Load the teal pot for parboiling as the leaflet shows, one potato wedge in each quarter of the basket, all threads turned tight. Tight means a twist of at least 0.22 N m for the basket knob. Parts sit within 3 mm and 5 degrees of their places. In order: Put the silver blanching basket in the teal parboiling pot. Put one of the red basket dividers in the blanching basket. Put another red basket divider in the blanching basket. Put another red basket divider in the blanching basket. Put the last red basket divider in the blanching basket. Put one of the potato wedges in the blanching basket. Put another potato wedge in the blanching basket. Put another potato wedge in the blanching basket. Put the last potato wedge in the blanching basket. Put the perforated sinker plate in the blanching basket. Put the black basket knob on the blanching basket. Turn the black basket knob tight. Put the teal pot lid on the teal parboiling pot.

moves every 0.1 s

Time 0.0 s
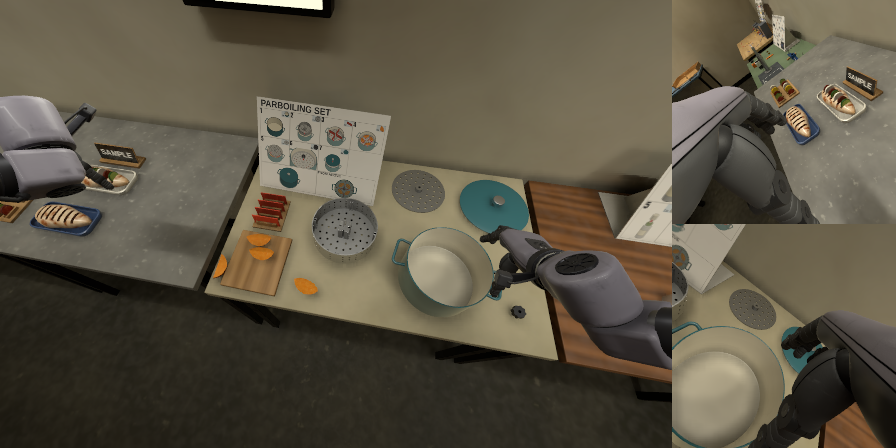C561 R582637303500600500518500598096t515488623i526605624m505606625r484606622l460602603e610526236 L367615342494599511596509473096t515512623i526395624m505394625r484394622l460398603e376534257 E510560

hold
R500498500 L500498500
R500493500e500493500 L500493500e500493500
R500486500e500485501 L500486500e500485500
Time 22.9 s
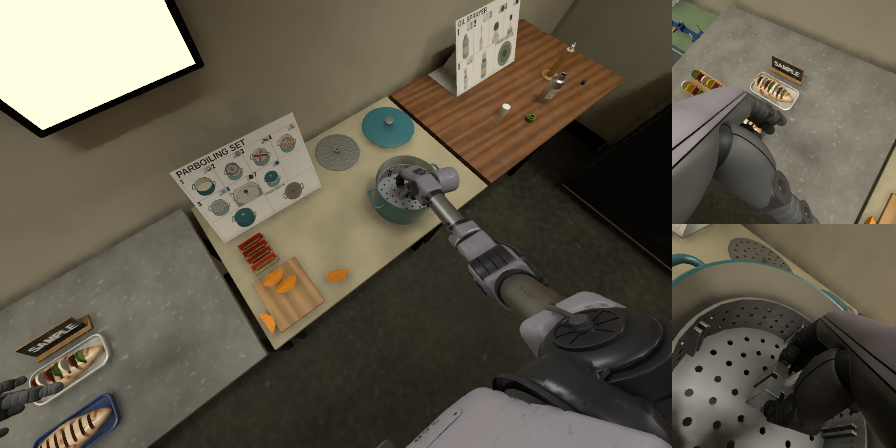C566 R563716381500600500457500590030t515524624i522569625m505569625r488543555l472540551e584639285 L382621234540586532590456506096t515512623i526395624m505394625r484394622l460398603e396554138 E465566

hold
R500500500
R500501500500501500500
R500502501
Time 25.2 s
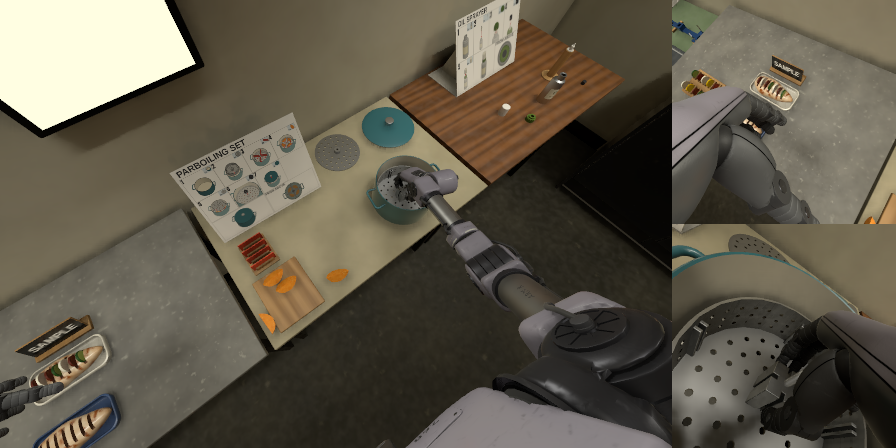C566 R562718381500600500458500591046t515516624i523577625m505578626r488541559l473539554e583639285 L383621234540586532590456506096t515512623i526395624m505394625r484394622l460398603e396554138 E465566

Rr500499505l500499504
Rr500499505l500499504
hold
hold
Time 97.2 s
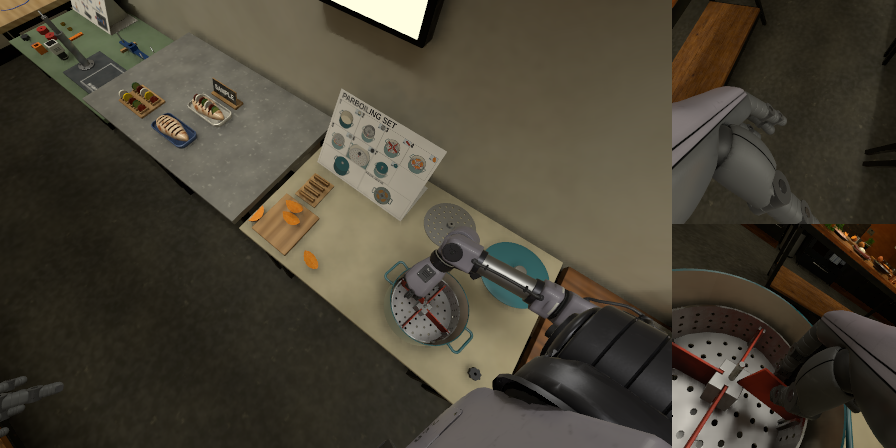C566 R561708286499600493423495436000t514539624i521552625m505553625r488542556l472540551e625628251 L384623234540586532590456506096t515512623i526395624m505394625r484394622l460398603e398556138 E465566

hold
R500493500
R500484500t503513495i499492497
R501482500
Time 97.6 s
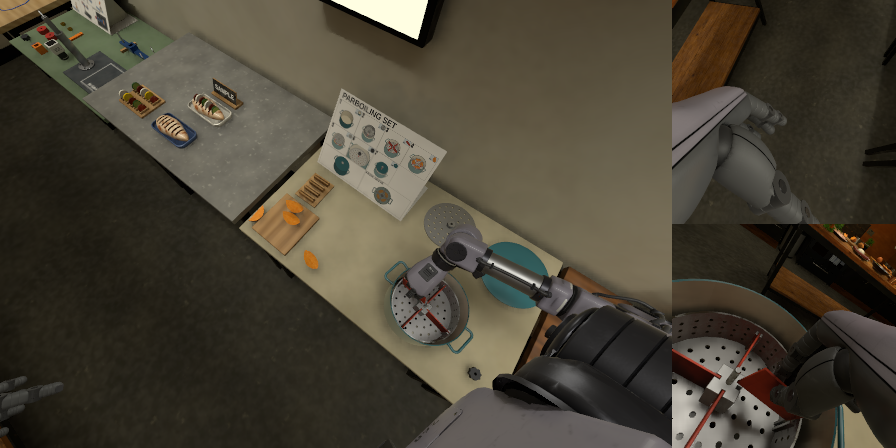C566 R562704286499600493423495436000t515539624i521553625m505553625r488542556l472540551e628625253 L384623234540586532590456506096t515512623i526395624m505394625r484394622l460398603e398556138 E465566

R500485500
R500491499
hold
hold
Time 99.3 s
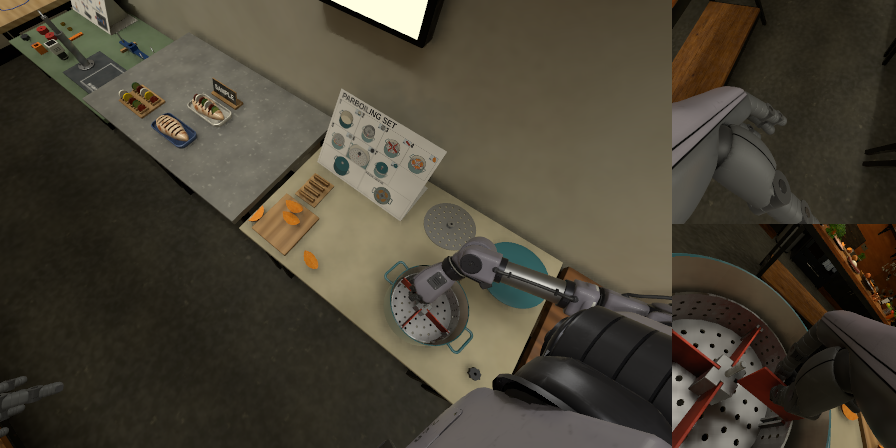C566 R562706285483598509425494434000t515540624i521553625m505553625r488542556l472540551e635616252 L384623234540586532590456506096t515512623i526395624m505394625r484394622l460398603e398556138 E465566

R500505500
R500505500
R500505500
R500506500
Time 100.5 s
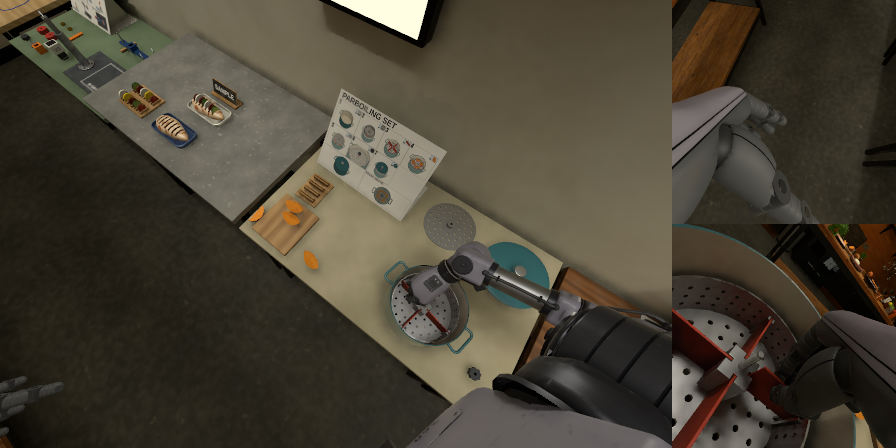C566 R562713285483598509426494434000t515540624i521553625m505553625r488542556l472540551e629624247 L384623234540586532590456506096t515512623i526395624m505394625r484394622l460398603e398556138 E465566

R500505500
R500506500
R499506500
R499506500
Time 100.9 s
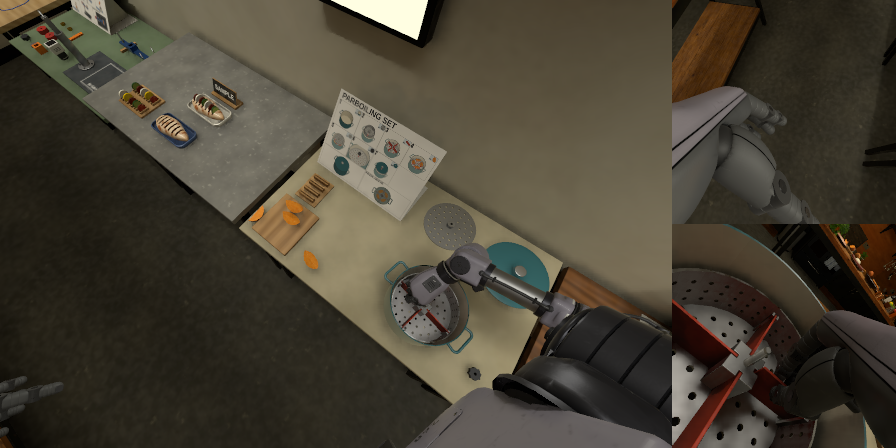C566 R562715285483598510426494434000t515539624i521552625m505553625r488542556l472540551e628626245 L384623234540586532590456506096t515512623i526395624m505394625r484394622l460398603e398556138 E465566

R500506500
R500506500
R500505500
R500504500
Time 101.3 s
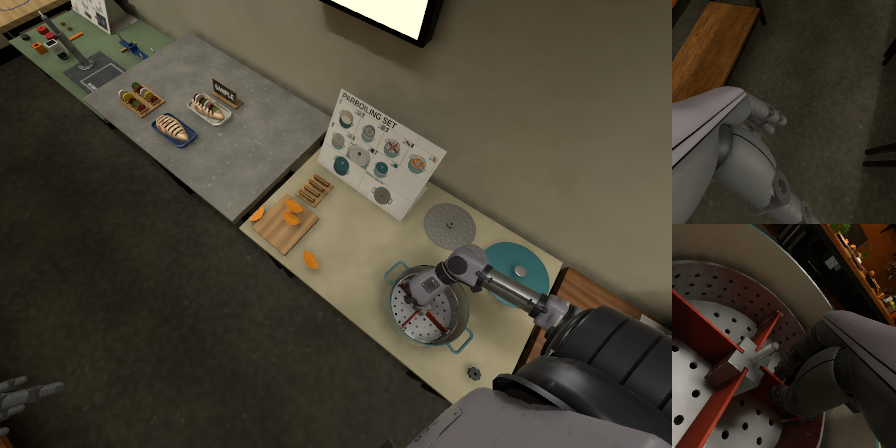C566 R562718285483598509426493434000t515539624i521552625m505553625r488542556l472540551e626628244 L384623234540586532590456506096t515512623i526395624m505394625r484394622l460398603e398556138 E465566

R500503500
R500503500
R500503500
R500500500
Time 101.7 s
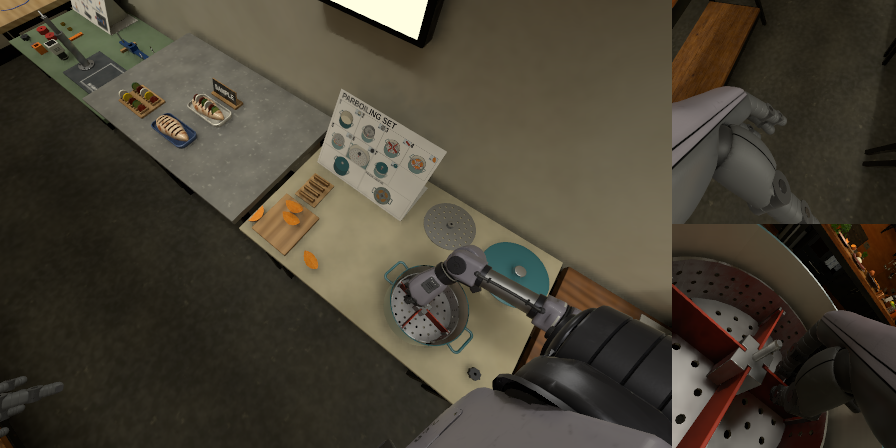C566 R562719285483598509426494434000t515540624i521552625m505553625r488542556l472540551e625629244 L384623234540586532590456506096t515512623i526395624m505394625r484394622l460398603e398556138 E465566

hold
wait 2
Rt502512496m500495497
hold
Rt501510497i499493497
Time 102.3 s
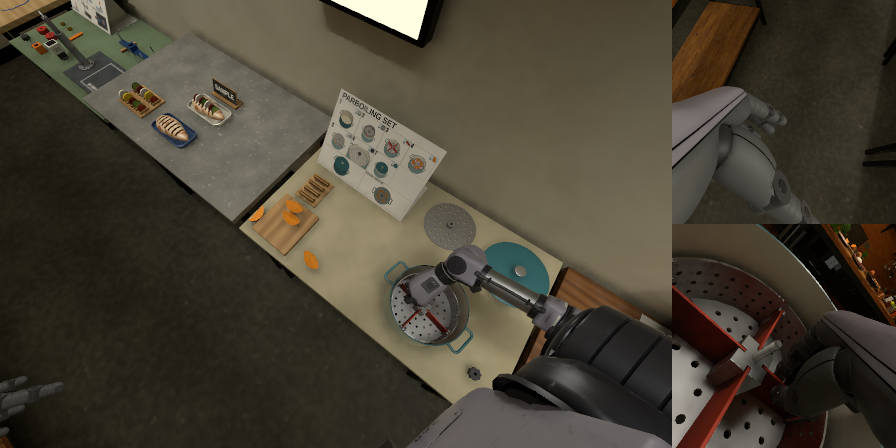C566 R562718285483598510426494434000t515539624i521552625m505553624r488542556l472540551e625629244 L384623234540586532590456506096t515512623i526395624m505394625r484394622l460398603e398556138 E465566

Rt501504499i500497499m500498499
R499500500t500500499i500501500m500500501
Rt500500499m500501500
Rt500500499i500501500m500501500
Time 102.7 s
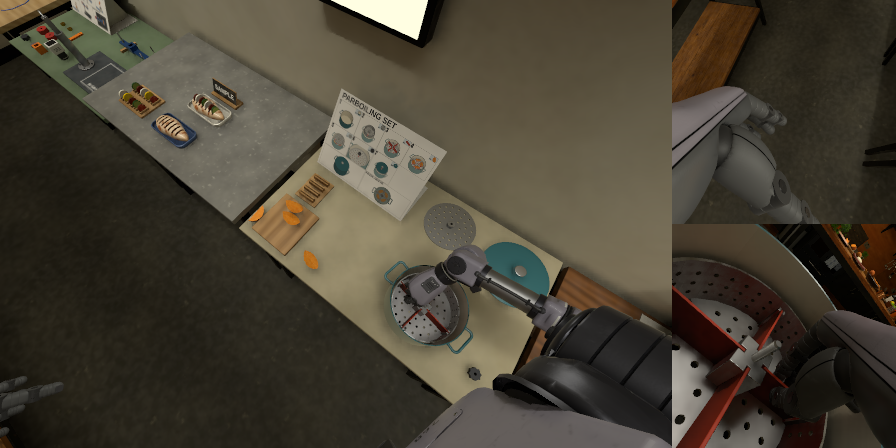C566 R562718285483598510426494434001t515537624i521554626m505554625r488542556l472540551e625629244 L384623234540586532590456506096t515512623i526395624m505394625r484394622l460398603e398556138 E465566

Rt500499500i500501500m500502500
Rt500498500i500502500m500503500
R500500500t500494501i501507500m500507500r500499502l500499502
Rt500490501i501511500m500510500r500499505l501498505
Rt500489501i501513500m500511501r500498506l501497506
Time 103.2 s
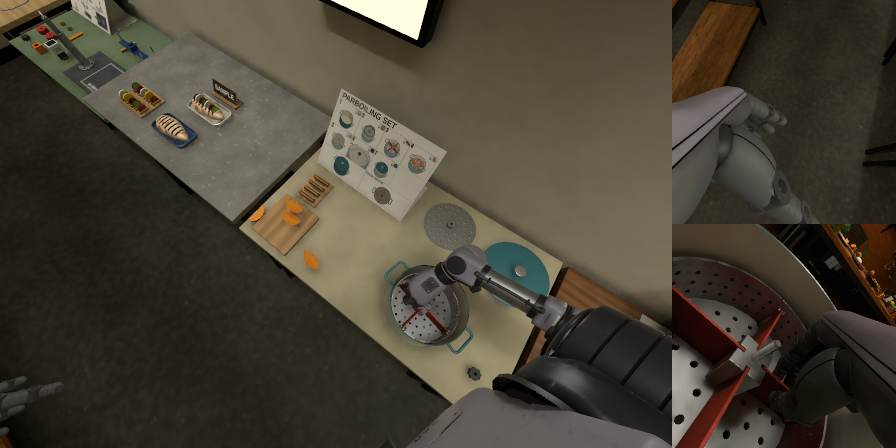C566 R562718285483598510426494434014t515532624i522561625m505561625r488542558l472539553e625629244 L384623234540586532590456506096t515512623i526395624m505394625r484394622l460398603e398556138 E465566

Rt500488500i501512500m500511500r500498506l500499505
Rt500488500i501511500m500511500r500499505l500500504
Rt500488500i501511500m500511500
Rt500493500i501507500
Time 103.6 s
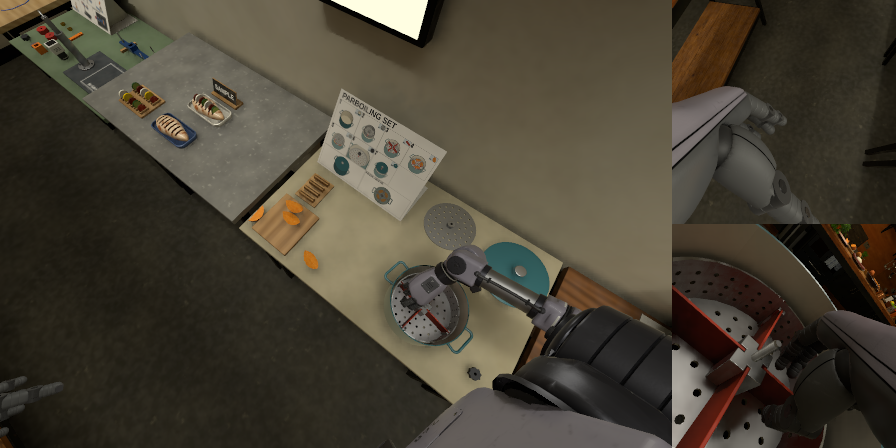C566 R562718285483598509426494434044t515517625i523576625m505575625r489540565l473538559e625629244 L384623234540586532590456506096t515512623i526395624m505394625r484394622l460398603e398556138 E465566

Rt500498500r500500501
hold
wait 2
R500499500
R500490500
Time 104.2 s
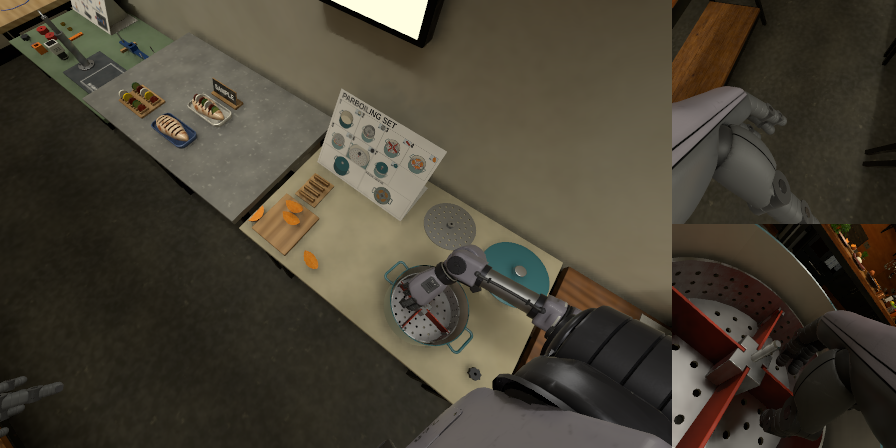C566 R562718285483598509425494434050t515515625i523579625m505579625r489540566l473538559e625629244 L384623234540586532590456506096t515512623i526395624m505394625r484394622l460398603e398556138 E465566

R500478500
R501467501
R501461501
R500459505501500500500
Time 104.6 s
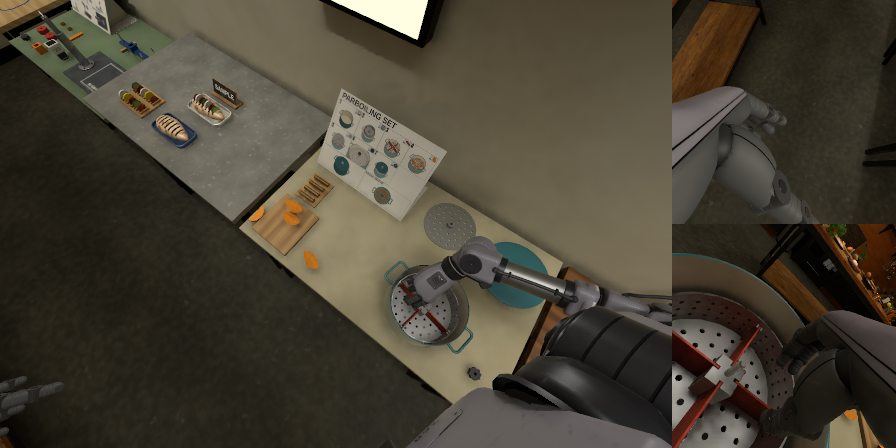C566 R562703286484598510425494434050t515515625i523579625m505579625r489540566l473538559e635616252 L384623234540586532590456506096t515512623i526395624m505394625r484394622l460398603e398556138 E465566

R497460511502500500500
R493471526505501500500
R489484542508503499500
R486493553511504499500
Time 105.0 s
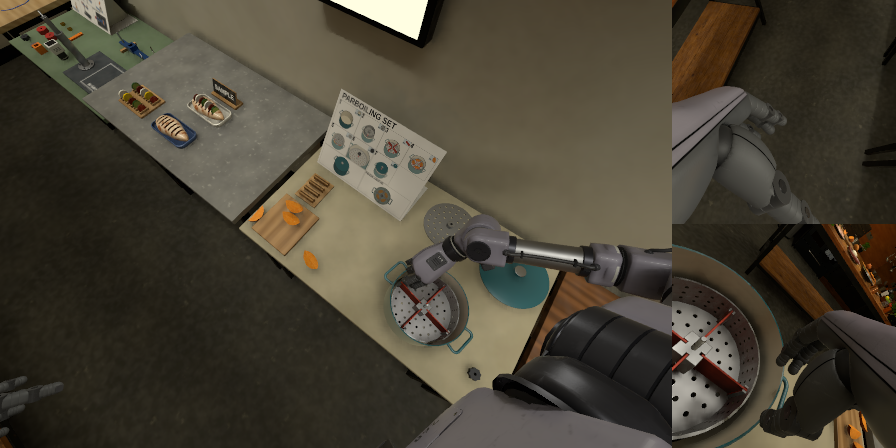C566 R558692300485597519424501435050t515515625i523579625m505579625r489540566l473538559e639601269 L384623234540586532590456506096t515512623i526395624m505394625r484394622l460398603e398556138 E465566

R487496555512503498500
R487497557512503498500
R487497557512504498500
R487497552511504497500
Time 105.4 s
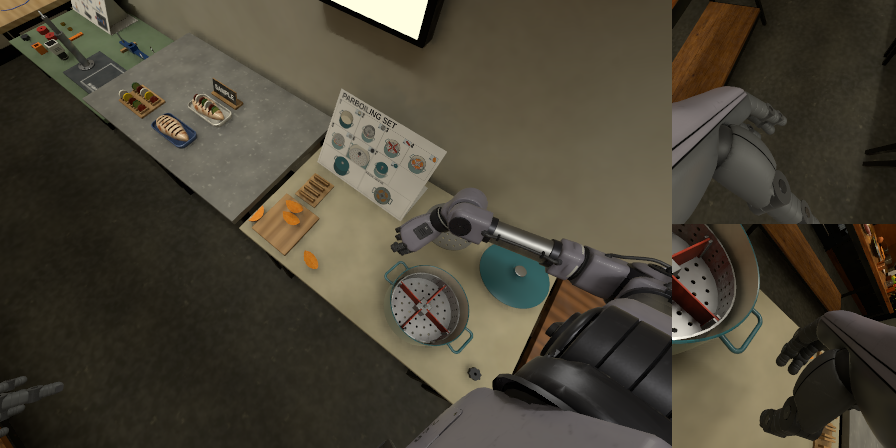C566 R553690324489593536421514441050t515515625i523579625m505579625r489540566l473538559e631616268 L384623234540586532590456506096t515512623i526395624m505394625r484394622l460398603e398556138 E465566

R488498548510503497500
R491499537508502498500
R494499527506502499500
R497499514504501499500
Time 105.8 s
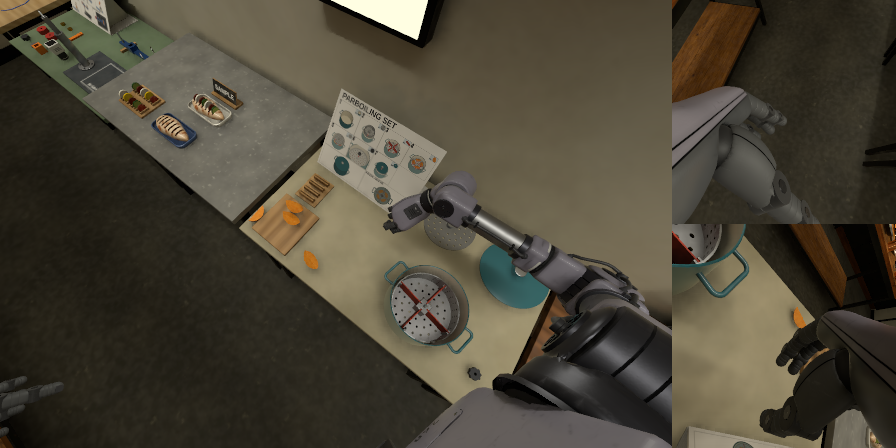C566 R550689339493589545419521445050t515515625i523579625m505579625r489540566l473538559e620627270 L384623234540586532590456506096t515512623i526395624m505394625r484394622l460398603e398556138 E465566

R499500505
hold
hold
hold
B505503504
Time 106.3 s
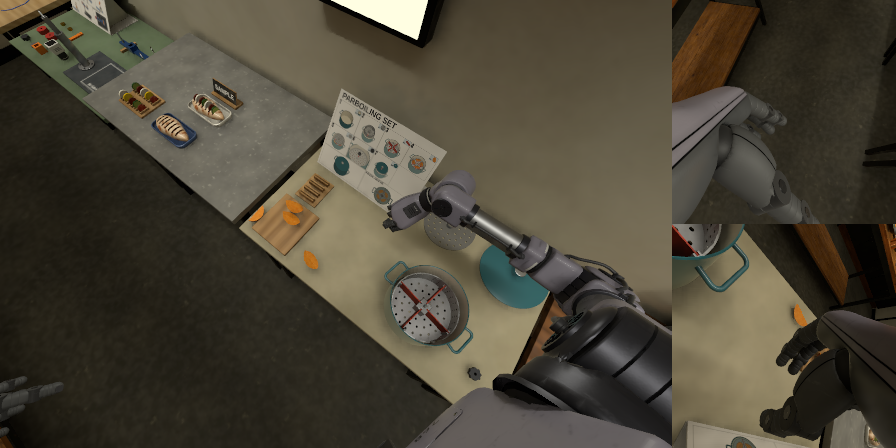C566 R550689340493588546419522445050t515515625i523579625m505579625r489540566l473538559e619628270 L384623234540586532590456506096t515512623i526395624m505394625r484394622l460398603e398556138 E465566

B514510512
B525518521
B535526530
B544532537
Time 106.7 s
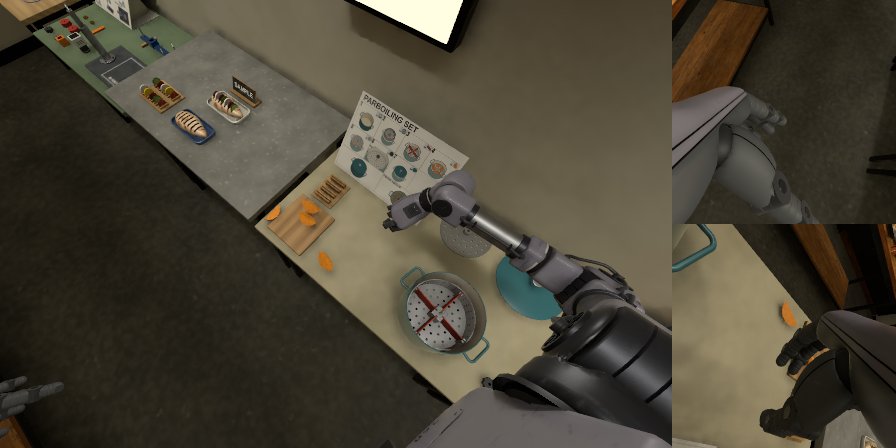C567 R548685339493588546420523445050t515515625i523579625m505579625r489540566l473538559e617624270 L383618232540586532590456507096t515512623i526395624m505394625r484394622l460398603e397551136 E465566

B549536541
B550536542
B548535541
B545534539
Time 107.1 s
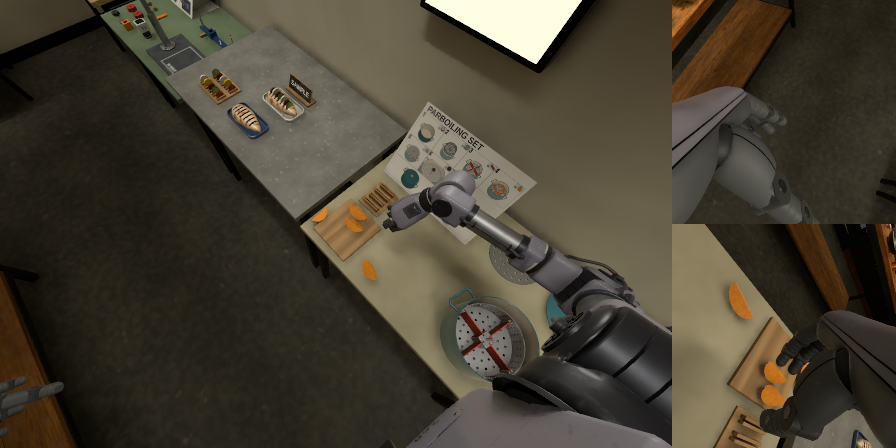C567 R542694342493588546420523445050t515515625i523579625m505579625r489540566l473538559e612634273 L377628235540586533590456507096t515512623i526395624m505394625r484394622l460398603e392561138 E465566

R499500500 B538529533
B531522526
B520514517
B508506507
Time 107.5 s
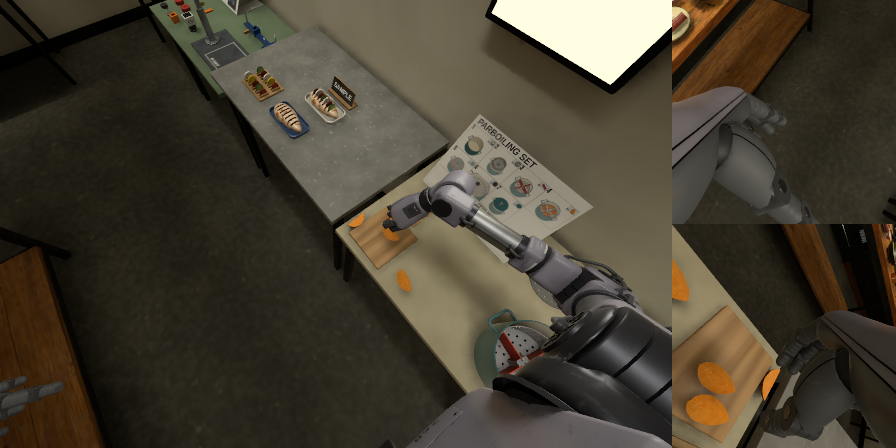C565 R546689341493588546419523445050t515515625i523579625m505579625r489540566l473538559e616628271 L381622235540586532590456506096t515512623i526395624m505394625r484394622l460398603e395555138 E465566

hold
hold
hold
hold
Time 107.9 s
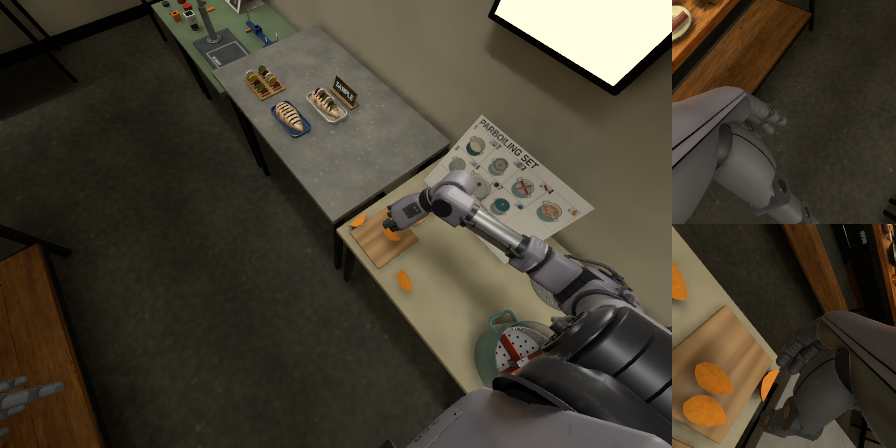C566 R547687338493588546419523445050t515515625i523579625m505579625r489540566l473538559e616626268 L381620233540586532590456506096t515512623i526395624m505394625r484394622l460398603e395553136 E465566

hold
hold
R500507501495501498500
R501516503490501495500
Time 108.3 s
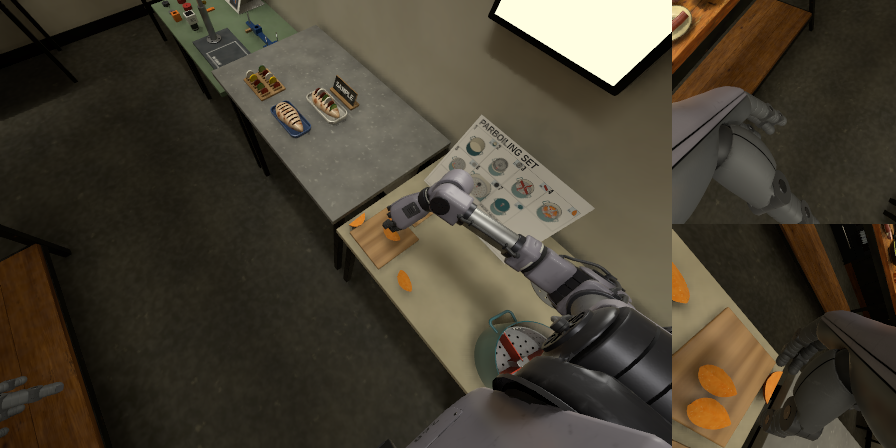C566 R547689338496591542419521445050t515515625i523579625m505579625r489540566l473538559e614628269 L381620233540586532590456506096t515512623i526395624m505394625r484394622l460398603e395553136 E465566

R500524505485501492500
R500529505481502490500
R499532505481503490500
R499534504483502491500
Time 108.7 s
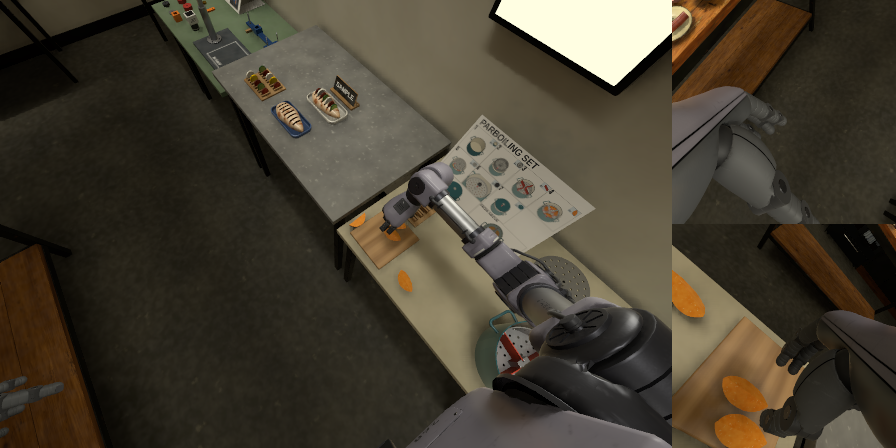C566 R548703340509598517420517442050t515515625i523579625m505579625r489540566l473538559e594638274 L381620233540586532590456506096t515512623i526395624m505394625r484394622l460398603e395553136 E465566

R499529501489501494500
R499523500495500497500
R501513500
hold
